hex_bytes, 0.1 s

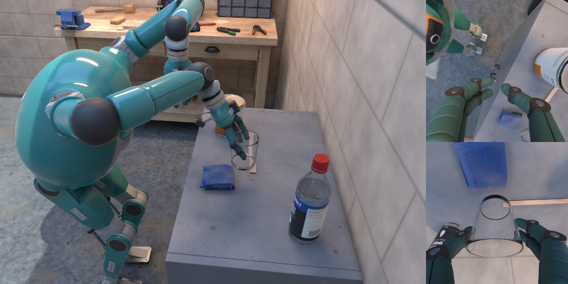R 88 558 773, 51 86 -5, 8 1 100, 69, tips 0 -47 146, 12 38 147, -12 39 147. L -103 528 969, -1 100 -1, 97 1 25, 13, tips 0 16 146, 12 -15 146, -12 -15 147. Camera 683, 0 58 81, 100 -1 0

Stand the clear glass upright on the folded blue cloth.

8BF7D07BF800800800920800800800800800800800800800800800800800800800E46800800800800800800800800800
